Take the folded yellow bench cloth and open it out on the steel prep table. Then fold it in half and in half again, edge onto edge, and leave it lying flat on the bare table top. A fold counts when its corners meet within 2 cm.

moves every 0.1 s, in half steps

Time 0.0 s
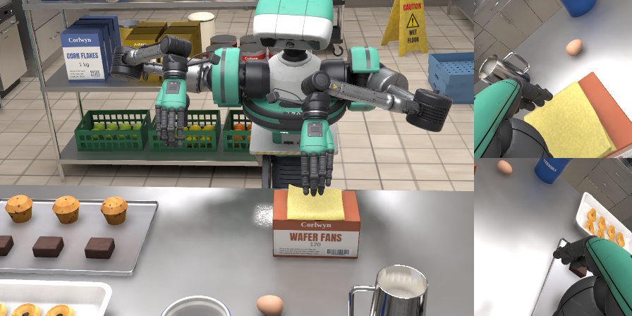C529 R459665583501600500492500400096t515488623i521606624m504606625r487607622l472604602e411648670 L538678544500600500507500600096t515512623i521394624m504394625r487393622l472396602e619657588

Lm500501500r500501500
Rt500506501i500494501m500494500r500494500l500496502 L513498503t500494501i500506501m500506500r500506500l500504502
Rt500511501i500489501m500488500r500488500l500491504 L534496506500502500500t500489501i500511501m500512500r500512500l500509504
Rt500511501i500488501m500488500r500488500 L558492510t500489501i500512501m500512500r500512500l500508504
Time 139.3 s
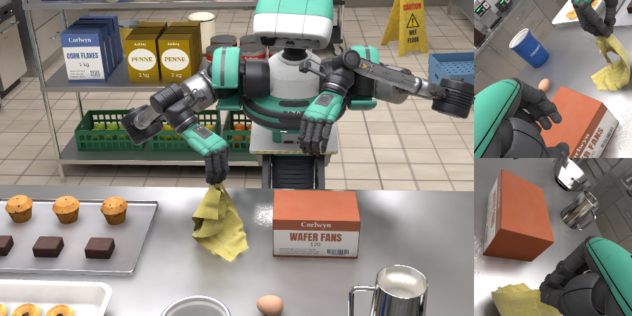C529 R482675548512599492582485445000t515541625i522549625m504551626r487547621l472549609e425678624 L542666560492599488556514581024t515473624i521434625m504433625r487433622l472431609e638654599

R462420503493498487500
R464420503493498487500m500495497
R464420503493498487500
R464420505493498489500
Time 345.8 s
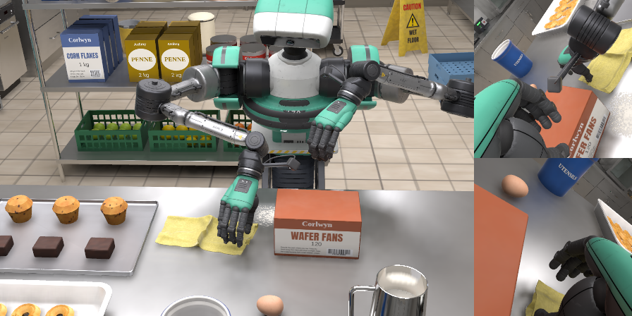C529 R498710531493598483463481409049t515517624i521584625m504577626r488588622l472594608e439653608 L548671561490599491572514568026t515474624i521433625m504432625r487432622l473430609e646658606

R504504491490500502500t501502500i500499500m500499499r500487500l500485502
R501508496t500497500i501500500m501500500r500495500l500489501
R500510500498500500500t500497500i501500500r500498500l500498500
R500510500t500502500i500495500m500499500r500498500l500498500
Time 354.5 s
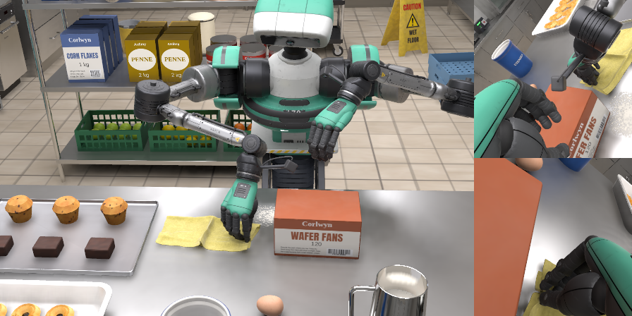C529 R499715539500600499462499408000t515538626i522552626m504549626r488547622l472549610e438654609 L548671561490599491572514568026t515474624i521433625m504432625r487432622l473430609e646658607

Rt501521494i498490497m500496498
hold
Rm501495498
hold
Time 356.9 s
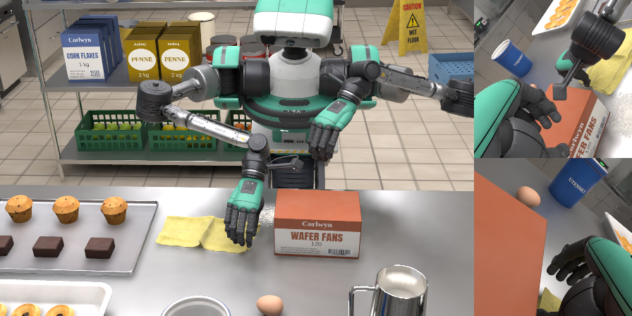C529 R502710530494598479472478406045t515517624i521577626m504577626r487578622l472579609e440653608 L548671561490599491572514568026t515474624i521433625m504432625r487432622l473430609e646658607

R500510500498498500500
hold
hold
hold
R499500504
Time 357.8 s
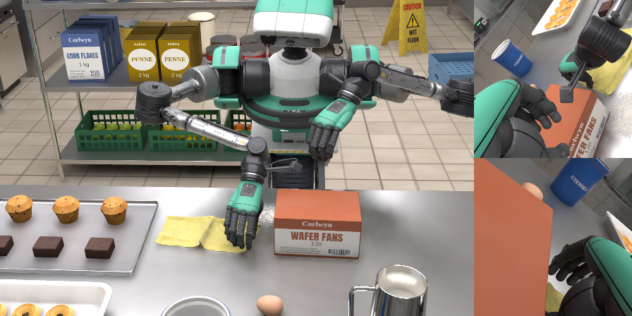C529 R501713531494598479473478406045t515517624i521577626m504577626r487578622l472579609e439655608 L548671561490599491572514568026t515474624i521433625m504432625r487432622l473430609e646658607

R500508500
R500506500
R500504500
hold
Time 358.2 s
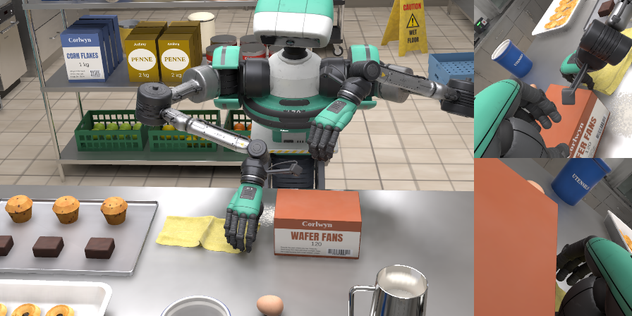C529 R501715531494598479473478406045t515517624i521577626m504577626r487578622l472579609e439656608 L548671562490599491572514568026t515474624i521433625m504432625r487432622l473430609e646658607

hold
R500488500
R496474501
R477458506
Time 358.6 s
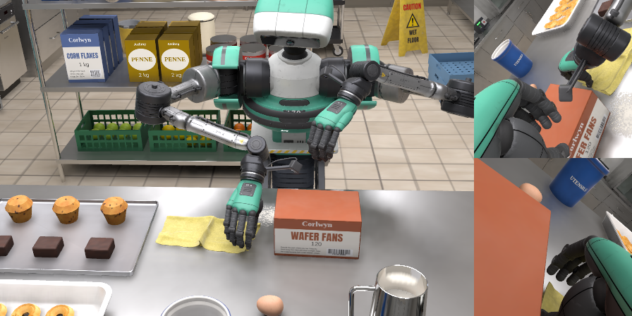C529 R501711531494598479473478406045t515517624i521577626m504577626r487578622l472579609e439655608 L548671561490599491572514568026t515474624i521433625m504432625r487432622l473430609e646658607

R458454512e466478531
R468470512e473484525
R487488505e494492508
hold
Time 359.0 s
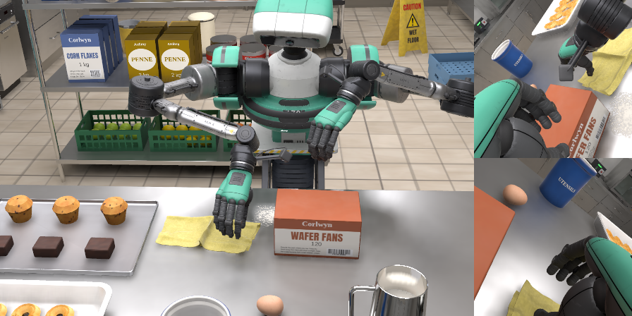C529 R495706533494597479473478406045t515517624i521577626m504577626r487578622l472579609e434652613 L548671562490599491572514568026t515474624i521433625m504432625r487432622l473430609e646658606

hold
hold
hold
R498500500
R498500500
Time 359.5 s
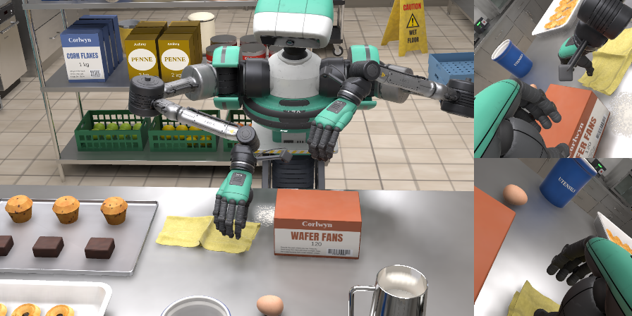C529 R495706533494598479473478406045t515517624i521577626m504577626r487578622l472579609e434652613 L548671561490599491572514568026t515474624i521433625m504432625r487432622l473430609e646658606

hold
hold
R513508495500506500500
R525518492498508500500
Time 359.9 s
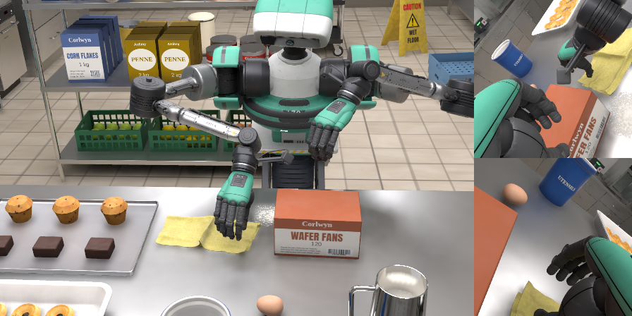C529 R497707532493598479470478407045t515517624i521577626m504577626r487578622l472579609e435652612 L548671562490599491572514568026t515474624i521433625m504432625r487432622l473430609e646658606

R527526491
R519528493500502500500
R510524498
R502520500
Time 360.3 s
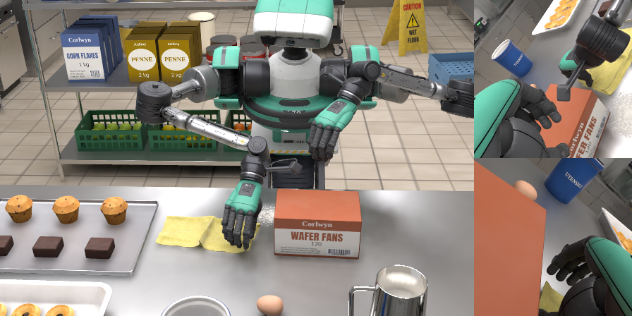C529 R500713531493597479469478408045t515517624i521577626m504577626r487578622l472579609e439654608 L548671561490599491572514568026t515474624i521433625m504432625r487432622l473430609e646658606

R500514500
R500510500
hold
hold
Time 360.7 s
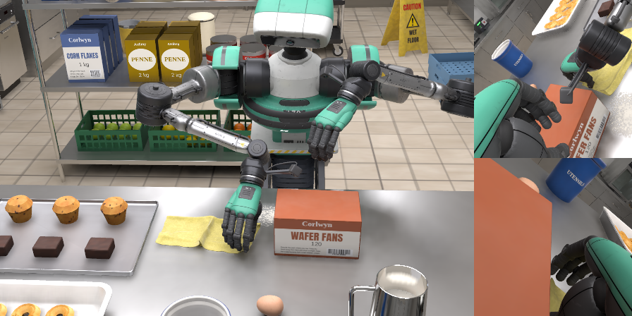C529 R500714531493597479469478408045t515517624i521577626m504577626r487578622l472579609e439656608 L548671562490599491572514568026t515474624i521433625m504432625r487432622l473430609e646658606

R500492500t500503500i500497500m500497500r500497500l500496500
R499484502502500500500t500505500i500495500m500495500r500494500l500494500
R499484511510500498500t500505500i500495500m500495500l500494500
R497492521519500493500t500505500i500495500m500495500r500494500l500494500e492486508
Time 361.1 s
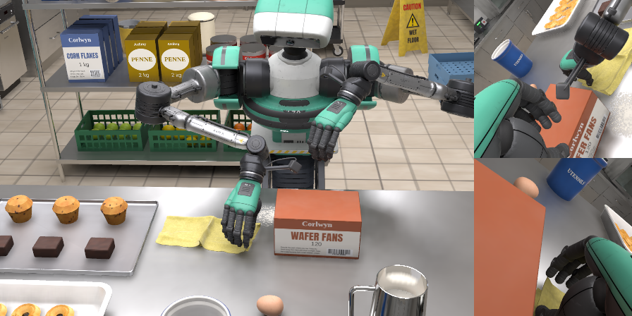C529 R500712533494598484469483407035t515522624i521572626m504572625r487572622l472573609e439655608 L548671561490599491572514568026t515474624i521433625m504432625r487432622l473430609e646658606

R496502526523500492500t500504500i500495500m500495500r500495500
R497506523523500492500t500501500i500498500m500499500r500494500l500495500
R499508515517500496500t501506499i500496499m500498499r500498500l500499500
R499506506t501500500i500499500m500499500
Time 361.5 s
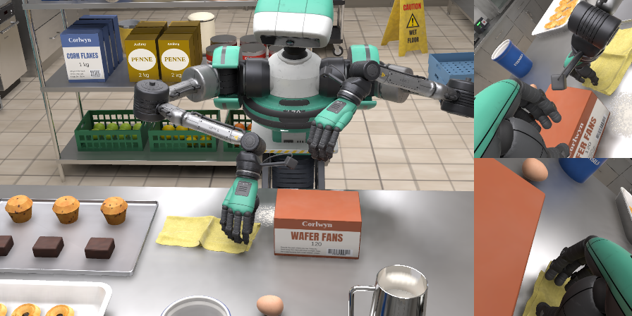C529 R500714537499600497468497405027t515526624i521568625m504569625r487567622l472569609e437654609 L548671561490599491572514568026t515474624i521433625m504432625r487432622l473430609e646658607

Rt500504499i500497499m500498499l500502500
R500502500t500499500i500501500m500499500
hold
hold
Rt500499501
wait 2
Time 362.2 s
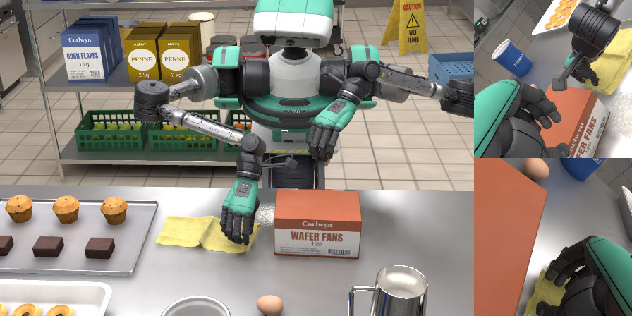C529 R500714537499600498468497405027t515526624i521568625m504568625r487568622l472571609e437654609 L548671561490599491572514568026t515474624i521433625m504432625r487432622l473430609e646658606

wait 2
R496502501
R492504502
R495506503
R499504502
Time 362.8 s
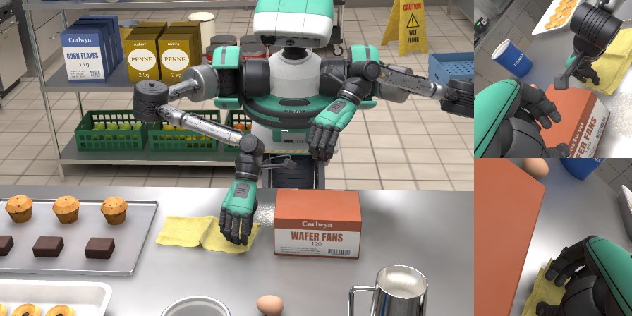C529 R499715537499600497468497405027t515526625i521568625m504568625r487568622l472571609e437654610 L548671561490599491572514568026t515474624i521433625m504432625r487432622l473430609e646658606

R500502500
R500502500
hold
hold
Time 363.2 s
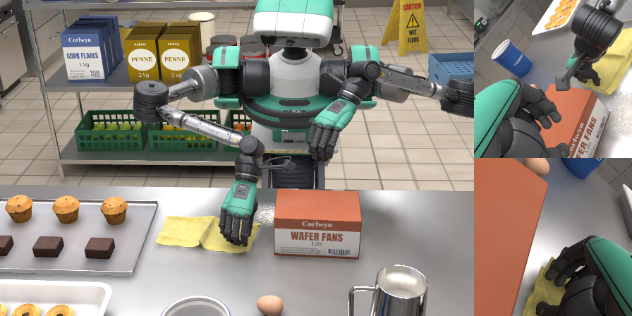C529 R499716538499600498468497405027t515526625i521568625m504568625r487568622l472571609e437655610 L548671561490599491572514568026t515474624i521433625m504432625r487432622l473430609e646658606

hold
Rt500505499i500497500m500496500r500495500l500495500
R500498502
R501498504i500496500m500496500
R501500504t499500500i500501500m500501500r500497499l501497500
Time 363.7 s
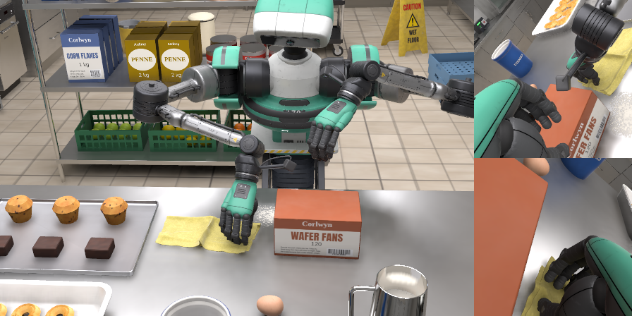C529 R499715538499600497468497405020t515530624i521565625m504564625r487563622l472566609e437655610 L548671561490599491572514568026t515474624i521433625m504432625r487432622l473430609e646658606

Rt500504499i500499500m500500499r500497500l501497500
R500500502t501508498i500497499m500499499l500497500
Rt501510498i500495499m500497500
Rm500498500
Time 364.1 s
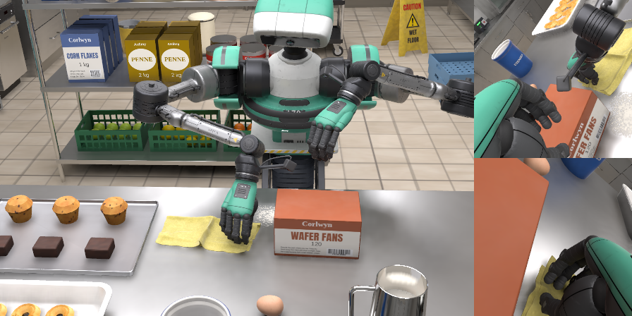C529 R499716538499600497468497405010t516538622i521562624m504563624r487561622l472563609e437655610 L548671561490599491572514568026t515474624i521433625m504432625r487432622l473430609e646658606

Rt500504499m500498500r500499500l500499500
Rt500503500i500498500m500498500r500498500l500498500
Rt500501500
R500500502t500499500i500499500l500498500
R501500504t500498501m500499500r500498500l500498500
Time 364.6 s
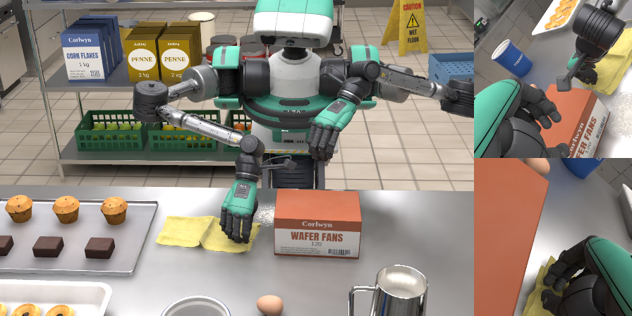C529 R499716538499600497468497405005t516540622i521559624m504560625r487559622l472560609e437655610 L548671561490599491572514568026t515474624i521433625m504432625r487432622l473430609e646658606

R502500508t499496501i500501500
R502498510t499496502i500502501
R502498510
R504500507t500497501m500501501
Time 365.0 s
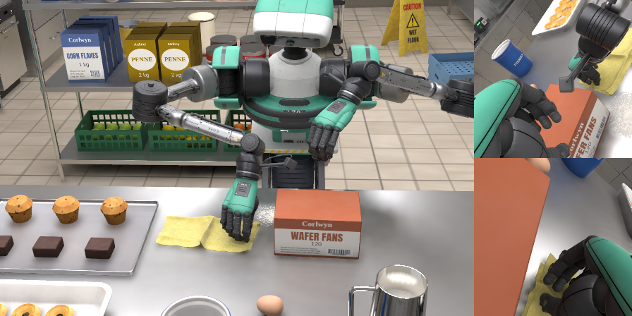C529 R499715540499600497468497405010t515536624i521561625m504560625r487557622l472559609e436655610 L548671561490599491572514568026t515474624i521433625m504432625r487432622l473430609e646658606

R503500505t500495501i500501501m500503501r500506500l500506500
Ri500501500
hold
hold
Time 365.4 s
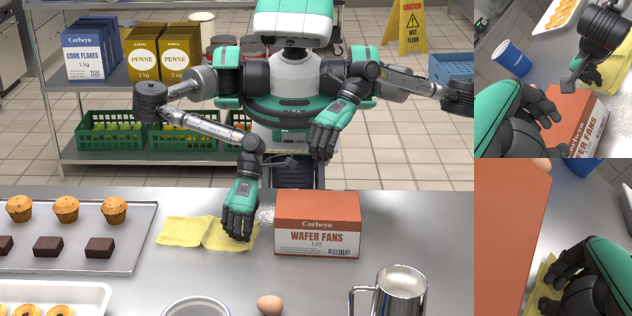C529 R500716541499600497468497405016t515532624i521562625m504563625r487563622l472565609e436655610 L548671561490599491572514568026t515474624i521433625m504432625r487432622l473430609e646658606

R500492500
R500486500
hold
hold
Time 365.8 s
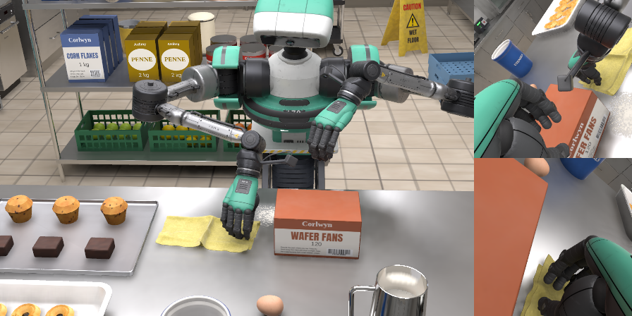C529 R500714541499600497468497405016t515531625i521562625m504563626r487563622l472565609e436654610 L548671561490599491572514568026t515474624i521433625m504432625r487432622l473430609e646658606

hold
R503496497500490502500t500495500i500505500m500505500r500505500l501505500
R509492494503478503500t500491500i500508500m500508500r500508500l501508500
R510494491503474503500t500492500
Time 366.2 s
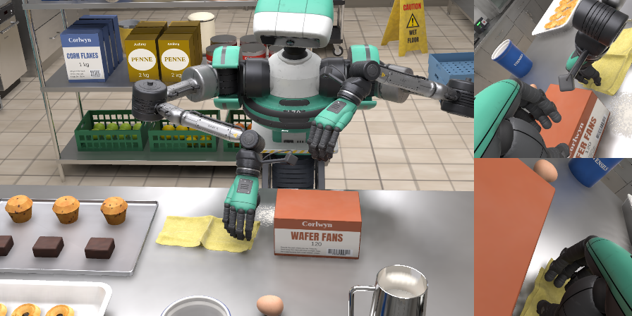C529 R501713540497600498478498402028t515526625i521568625m504568625r487569622l473571609e436654610 L548671561490599491572514568026t515474624i521433625m504432625r487432622l473430609e646658606

R510500491503476503500l500504500
R505504495500484502500
R501504498
R500506500
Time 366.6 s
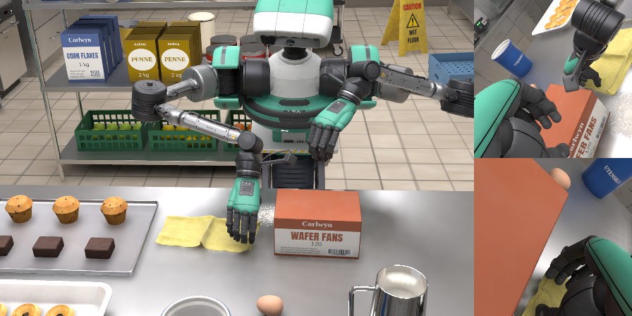C529 R502714539496600499488498401033t515523625i521570625m504571626r487571622l473573609e436654611 L548671561490599491572514568026t515474624i521433625m504432625r487432622l473430609e646658606

R500506500
hold
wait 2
R500502502
R499506502
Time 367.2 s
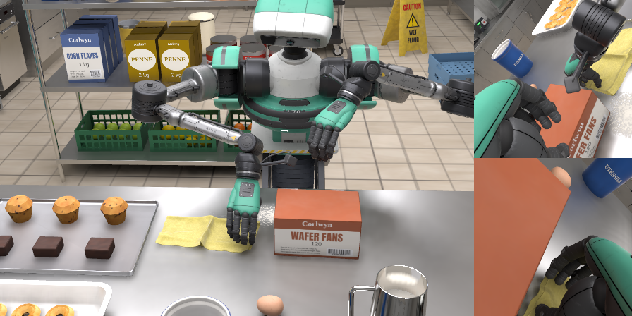C529 R502715539496600498487498401033t515523625i521570625m504571626r487571622l473573609e436655611 L548671561490599491572514568026t515474624i521433625m504432625r487432622l473430609e646658606

R498508500
R500506500
hold
hold
Rm500497501
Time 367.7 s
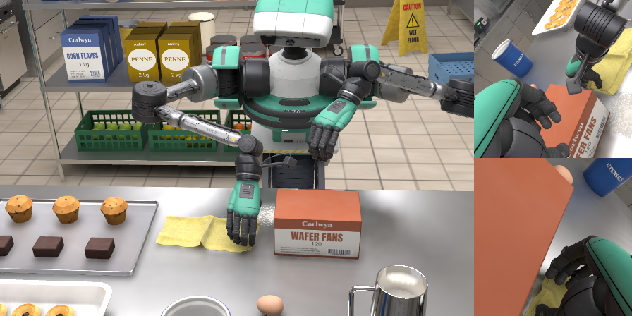C529 R502716539496600498487498401033t515523624i521570625m504571626r487571622l473573609e436655611 L548671561490599491572514568026t515474624i521433625m504432625r487432622l473430609e646658606

Rm499497501
hold
Rm500496499
Rm500496499
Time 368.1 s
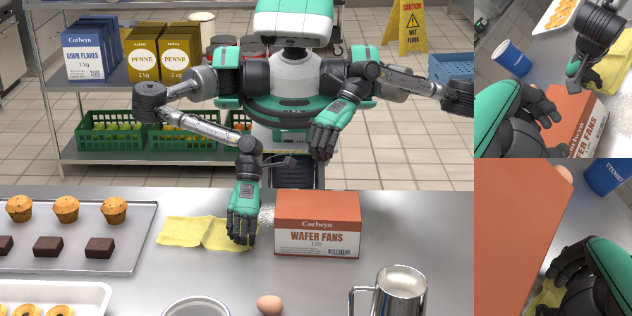C529 R502716539496600499487498401031t515523624i521570625m504566626r487571622l473573609e436655611 L548671561490599491572514568026t515474624i521433625m504432625r487432622l473430609e646658606

Rm500496499
Rm500496499
Rm500496499
hold
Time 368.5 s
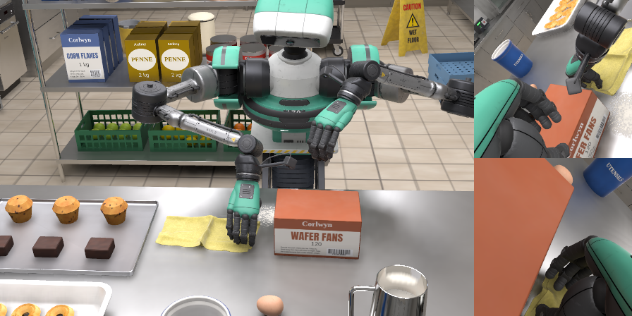C529 R502716539496600499487498401028t515523624i521570625m503562625r487571622l473573609e436655611 L548671561490599491572514568026t515474624i521433625m504432625r487432622l473430609e646658606

Rm500497500
Rm500497500
Rm500496499
Rm501496499
R500502500504500499500m501496499
